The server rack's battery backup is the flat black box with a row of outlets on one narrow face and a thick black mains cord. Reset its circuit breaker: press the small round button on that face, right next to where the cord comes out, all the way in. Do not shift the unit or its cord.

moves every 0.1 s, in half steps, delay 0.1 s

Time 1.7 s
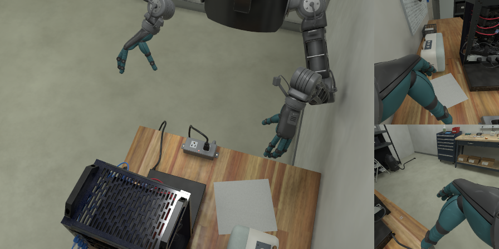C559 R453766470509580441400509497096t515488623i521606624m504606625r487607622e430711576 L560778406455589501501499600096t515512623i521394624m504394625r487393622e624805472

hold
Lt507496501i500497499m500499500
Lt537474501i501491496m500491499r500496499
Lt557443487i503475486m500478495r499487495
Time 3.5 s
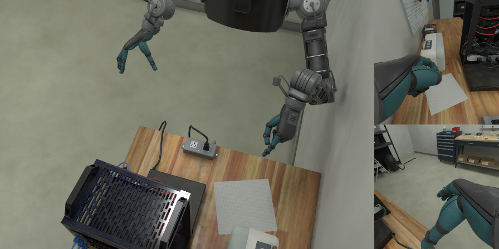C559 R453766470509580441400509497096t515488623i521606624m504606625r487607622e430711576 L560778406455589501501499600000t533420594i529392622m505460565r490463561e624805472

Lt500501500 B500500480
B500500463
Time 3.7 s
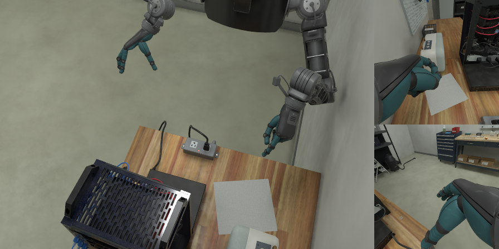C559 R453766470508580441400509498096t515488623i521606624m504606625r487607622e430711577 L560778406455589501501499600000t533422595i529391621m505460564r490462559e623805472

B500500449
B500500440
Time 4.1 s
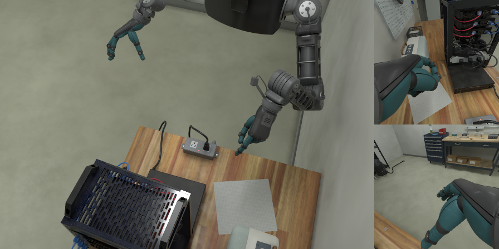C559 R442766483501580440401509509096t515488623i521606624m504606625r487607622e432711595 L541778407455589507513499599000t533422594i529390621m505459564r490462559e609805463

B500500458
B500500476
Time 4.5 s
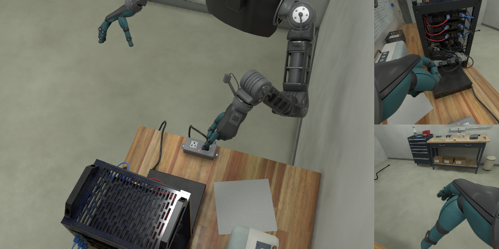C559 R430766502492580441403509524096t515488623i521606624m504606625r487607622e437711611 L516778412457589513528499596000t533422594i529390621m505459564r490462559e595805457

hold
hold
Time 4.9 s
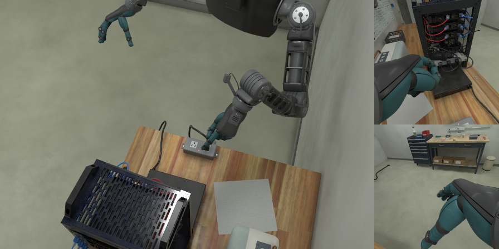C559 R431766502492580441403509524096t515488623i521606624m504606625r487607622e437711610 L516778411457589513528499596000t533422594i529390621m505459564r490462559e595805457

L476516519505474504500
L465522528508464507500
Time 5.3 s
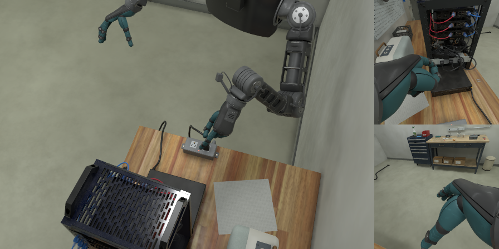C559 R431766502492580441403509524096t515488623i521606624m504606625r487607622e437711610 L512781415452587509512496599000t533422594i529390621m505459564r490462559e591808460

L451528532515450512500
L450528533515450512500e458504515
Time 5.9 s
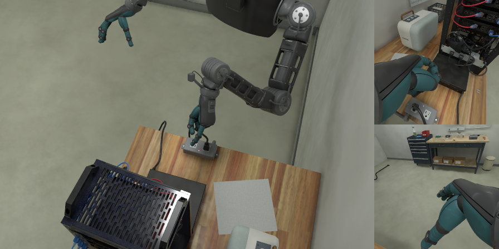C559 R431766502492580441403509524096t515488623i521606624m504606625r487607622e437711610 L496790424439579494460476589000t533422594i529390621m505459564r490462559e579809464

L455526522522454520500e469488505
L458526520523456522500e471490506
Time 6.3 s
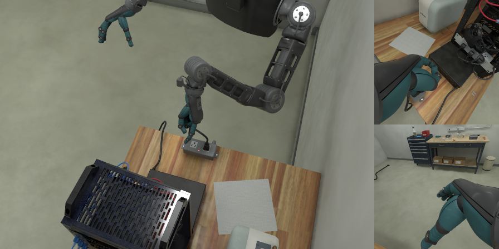C559 R431766502492580441403509524096t515488623i521606624m504606625r487607622e437711610 L486794428433572485440458568000t533422594i529390621m505459564r490462559e572806465

L458538511525458525500e475504518
L464538505524466524500e475514526
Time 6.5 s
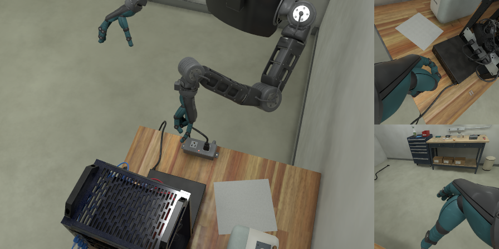C559 R430766502492580441403509524096t515488623i521606624m504606625r487607622e437711610 L480798430428566478433444549000t533422594i529390621m505459564r490462559e569806466

L469538501520472521500e478516527
L476532492516478517500
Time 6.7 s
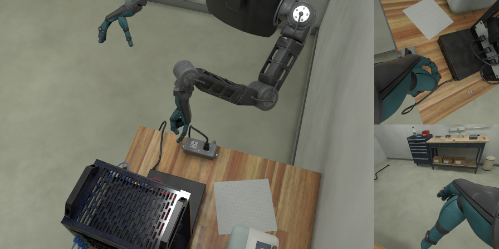C559 R431766502492580441403509524096t515488623i521606624m504606625r487607622e437711610 L476803430426562474433434534000t533422594i529390621m505459564r490462559e566807469

L483524489511484512500
L493512490
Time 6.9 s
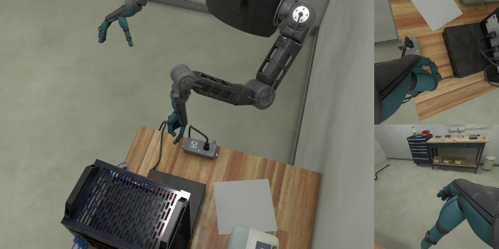C559 R430766502492580441403509524096t515488623i521606624m504606625r487607622e437711610 L474805430425559472434429526000t533422594i529390621m505459564r490462559e564808472

hold
L500500500500500500500
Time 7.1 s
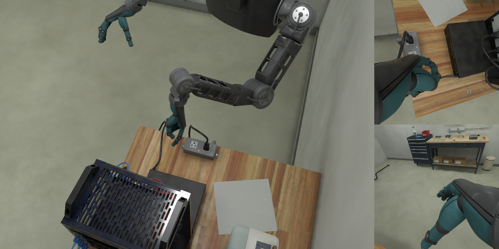C559 R430766502492580441403509524096t515488623i521606624m504606625r487607622e437711610 L472808429424557470436426520000t533422594i529390621m505459564r490462559e564809472

hold
L499502498
L493514490
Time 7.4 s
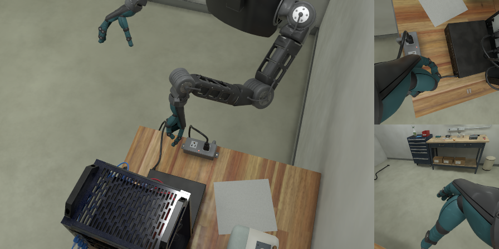C559 R431766502492580441403509524096t515488623i521606624m504606625r487607622e437711610 L472808429424557470436426520000t533422594i529390621m505459564r490462559e564809473

L484530479
L474546468
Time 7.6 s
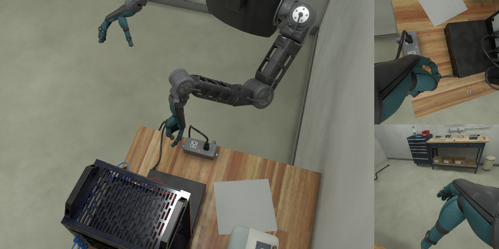C559 R431766502492580441403509524096t515488623i521606624m504606625r487607622e437711610 L471809428424557470436426520000t533422594i529390621m505459564r490462559e563809473

L468556460
L461560460e492478489
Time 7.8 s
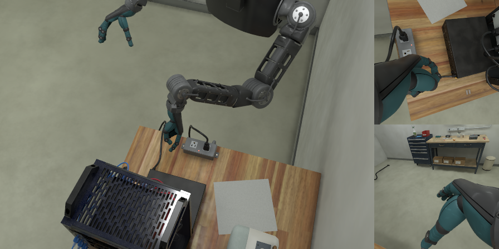C559 R431766502492580441403509524096t515488623i521606624m504606625r487607622e437711610 L469814424424558470436426520000t533422594i529390621m505459564r490462559e563809473

L459556461e489468483
L464544467e486468487
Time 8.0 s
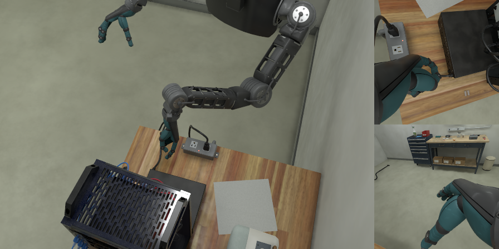C559 R431766502492580441403509524096t515488623i521606624m504606625r487607622e437711610 L464821420424558470436426520000t533422594i529390621m505459564r490462559e561806472

L470530477e485470490
L479518486e491476491
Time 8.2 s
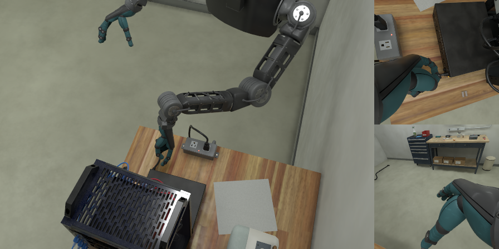C559 R431766502492580441403509524096t515488623i521606624m504606625r487607622e437711610 L460826416424558470436426520000t533422594i529390621m505459564r490462559e560803471

L489510492e496484493
L495504496
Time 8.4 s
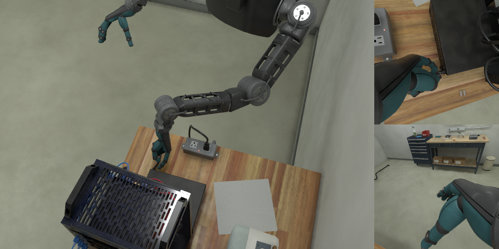C559 R430766502492580441403509524096t515488623i521606624m504606625r487607622e437711610 L458828414424558470436426520000t533422594i529390621m505459564r490462559e558800470

hold
hold
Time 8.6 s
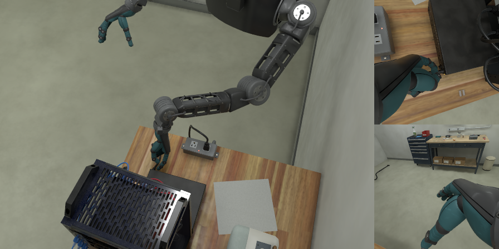C559 R431766502492580441403509524096t515488623i521606624m504606625r487607622e437711610 L457829414424557470436426520000t533422594i529390621m505459564r490462559e558799469

hold
hold
L500500496500502500500
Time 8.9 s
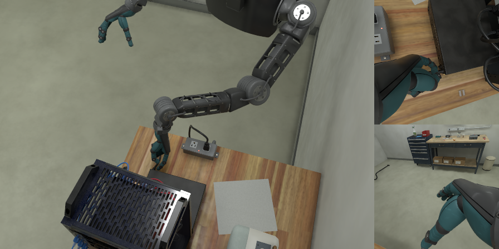C559 R431766502492580441403509524096t515488623i521606624m504606625r487607622e437711610 L457829414424557470436426520000t533422594i529390621m505459564r490462559e558799469

L499500494
L499500494
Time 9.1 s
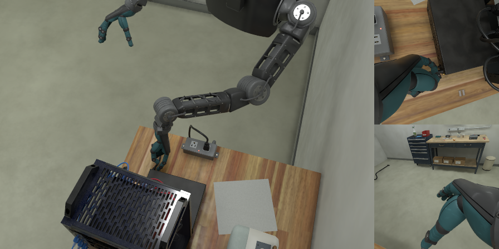C559 R431766502492580441403509524096t515488623i521606624m504606625r487607622e437711610 L457829414424557470436426521000t533422594i529390621m505459564r490462559e558799469

L498500496e502492495
L498500496
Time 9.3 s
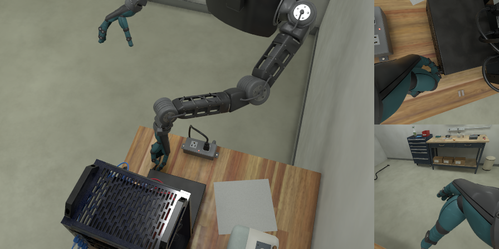C559 R431766502492580441403509524096t515488623i521606624m504606625r487607622e437711610 L457829413424558471436426521000t533422594i528390621m505459564r490462559e558798469

L499500494
L499502494
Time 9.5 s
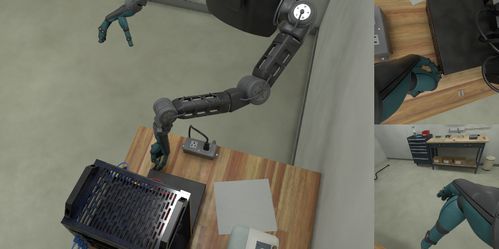C559 R431766502492580441403509524096t515488623i521606624m504606625r487607622e437711610 L457829413424558470436426521000t533422594i528390621m505459564r490462559e558797468

L499502494i502500501
L498500492
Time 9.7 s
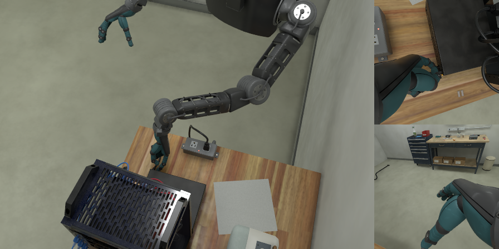C559 R431766502492580441403509524096t515488623i521606624m504606625r487607622e437711610 L457829412424558470436426520000t533422594i527390621m505459564r490462559e558797468

hold
L496500493i503499500
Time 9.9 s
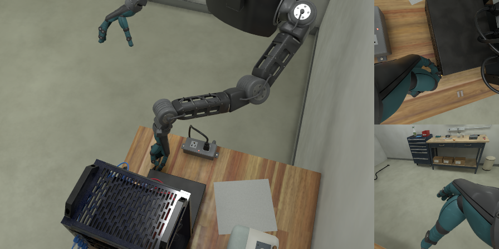C559 R431766502492580441403509524096t515488623i521606624m504606625r487607622e437711610 L457829412424558470436426520000t533422594i527389622m505459564r490462559e557797468

L498500492i504499499e503492492
L499498498500500500500i504500500e502500499
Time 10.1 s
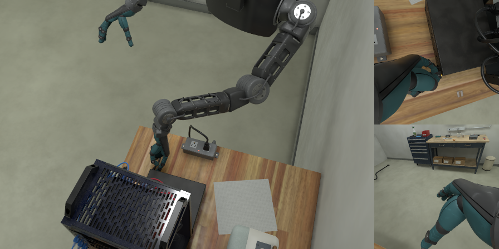C559 R431766502492580441403509524096t515488623i521606624m504606625r487607622e437711610 L456829412424558471436426520000t533422594i527389622m505459564r490462559e557796468

L502500499i504501500e501508506
L499500498498502501500i505500499e502506504
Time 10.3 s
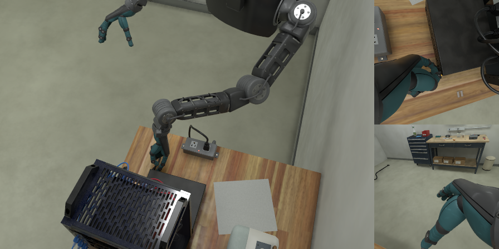C559 R431766502492580441403509524096t515488623i521606624m504606625r487607622e437711610 L457829412424558470436426519000t533422594i527389622m505459564r490462559e557796468

L500500496
Li503501499
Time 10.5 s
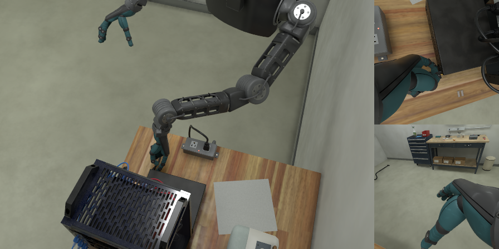C559 R430766502492580441403509524096t515488623i521606624m504606625r487607622e437711610 L457829412424558471436426519000t533422594i529389621m505459564r490462559e557796468

Li503502500
hold
L505496502i503503501
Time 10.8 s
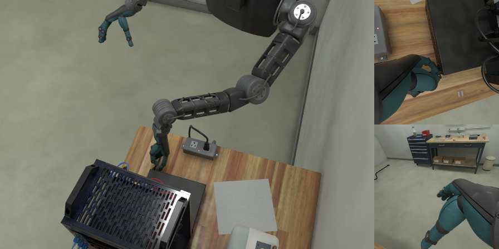C559 R431766502492580441403509524096t515488623i521606624m504606625r487607622e437711610 L457829412424558471436426520000t533422594i529389620m505459564r490462559e557796468

L511492508496502502500
L520484517i502503501
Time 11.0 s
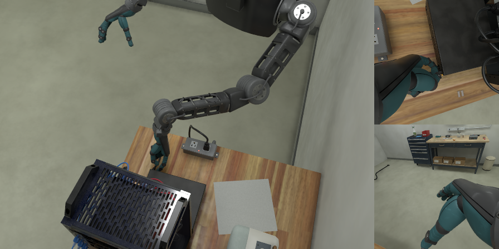C559 R431766502492580441403509524096t515488623i521606624m504606625r487607622e437711610 L457829412424558471436426520000t533422594i529390621m505459564r490462559e557797468

L530474527i500500501
L537456535i498498500
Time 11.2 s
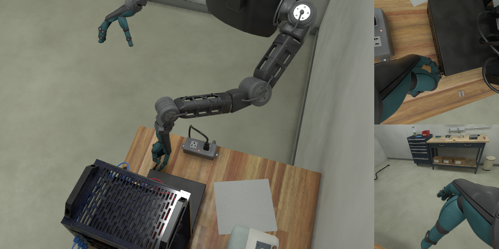C559 R430766502492580441403509524096t515488623i521606624m504606625r487607622e437711610 L459827414423557470437426521000t533422594i532392621m505459564r490462559e560800468

L541436535i498498500
L537422532i498499500e523496483
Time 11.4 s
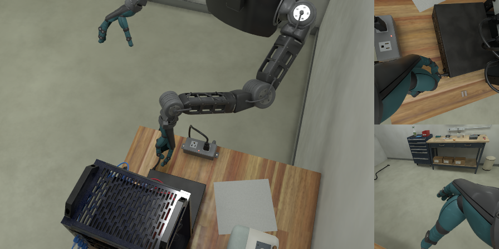C559 R430766502492580441403509524096t515488623i521606624m504606625r487607622e437711610 L462824417423557470437426521000t533422594i531391622m505459564r490462559e564802467

L531416529e513484482
L524418524
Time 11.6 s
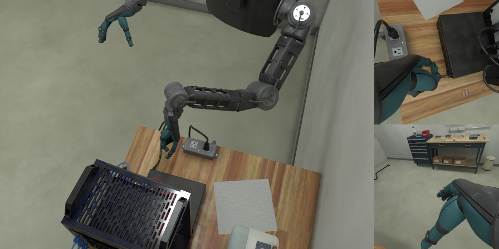C559 R431766502492580441403509524096t515488623i521606624m504606625r487607622e437711610 L466817421423557470437425521000t533422594i530390622m505459564r490462559e567802465

L517426520
L512438514
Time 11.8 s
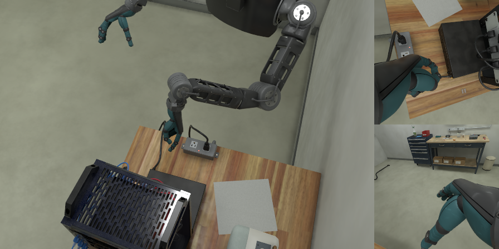C559 R431766502492580441403509524096t515488623i521606624m504606625r487607622e437711610 L470805424423557470437426521000t533422594i529390622m505459564r490462559e567800464

L507454510
L503474505
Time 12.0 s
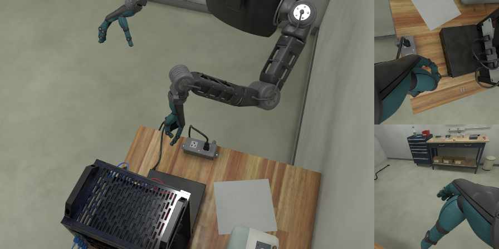C559 R431766502492580441403509524096t515488623i521606624m504606625r487607622e437711610 L472798426423557470437426521000t533422594i529390622m505459564r490462559e566798463

hold
hold
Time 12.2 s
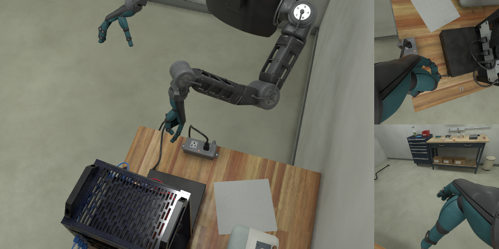C559 R431766502492580441403509524096t515488623i521606624m504606625r487607622e437711610 L472795426423557470437425521000t533422594i529390622m505459564r490462559e566797463

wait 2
Lt500501501
Lt499512513i498501501m500501508r500501502
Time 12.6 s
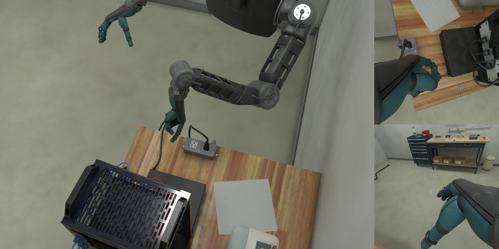C559 R431766502492580441403509524096t515488623i521606624m504606625r487607622e437711610 L472795426423557470437426521000t533422594i529390622m505459564r490462559e566797463

Lt495536528i495502502m500495534r500503520
Lt490561530i493504502m499469555r499481553
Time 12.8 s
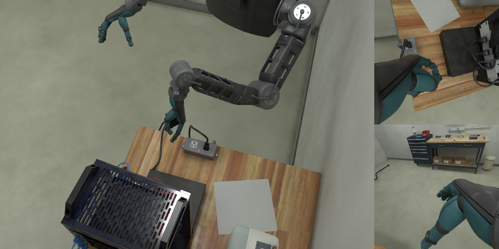C559 R431766502492580441403509524096t515488623i521606624m504606625r487607622e437711610 L472795426423557470437426521000t532428602i528390622m505461569r490463561e566797463

Lt487568517m498436549r498445558
Lt488550503m499441525r498430537
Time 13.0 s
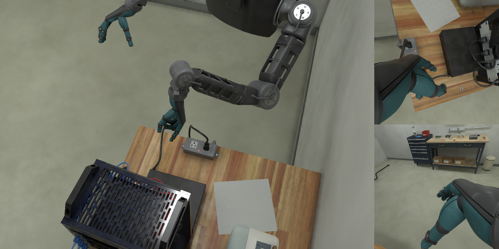C559 R431766502492580441403509524096t515488623i521606624m504606625r487607622e437711610 L472795426423557470437426521034t526468626i523393624m505444612r489458600e566797463

Lt491532495
Lt495516496m500488499r500480499
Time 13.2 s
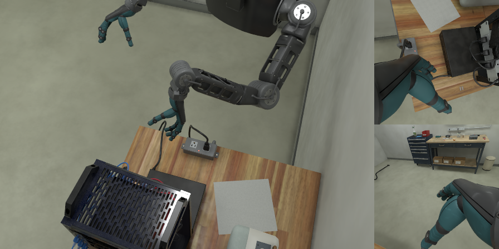C559 R431766502492580441403509524096t515488623i521606624m504606625r487607622e437711610 L472795426423557470437426521088t518500626i522394624m504401626r488406624e566797463

Lr500493498
Lr500497499
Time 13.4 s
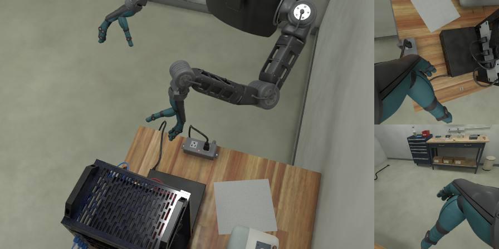C559 R431766502492580441403509524096t515488623i521606624m504606625r487607622e437711610 L472795426423557470437426521096t515510623i522394624m504395625r488396622e566797463

hold
hold
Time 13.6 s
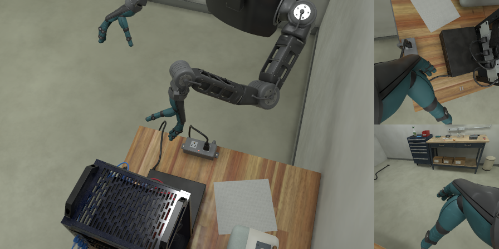C559 R431766502492580441403509524096t515488623i521606624m504606625r487607622e437711610 L472795426423557470437426521096t515512623i522394624m504394625r488394621e566797463

hold
hold
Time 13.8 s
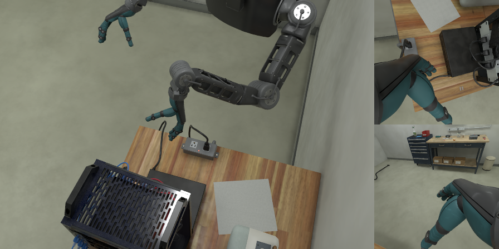C559 R431766502492580441403509524096t515488623i521606624m504606625r487607622e437711610 L472795426423557470437426521096t515512623i522394624m504394625r488393621e566797463

hold
hold
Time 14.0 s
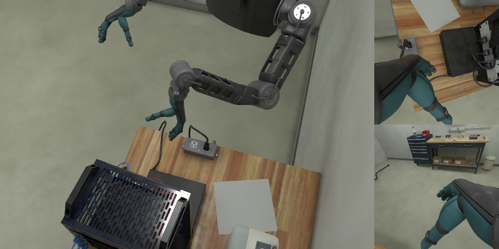C559 R431766502492580441403509524096t515488623i521606624m504606625r487607622e437711610 L472795426423557470437426521096t515512623i522394624m504394625r488393621e566797463

hold
hold
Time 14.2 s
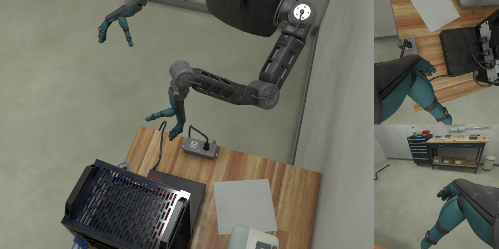C559 R431766502492580441403509524096t515488623i521606624m504606625r487607622e437711610 L472795426423557470437426521096t515512623i522394624m504394625r488393621e566797463

done
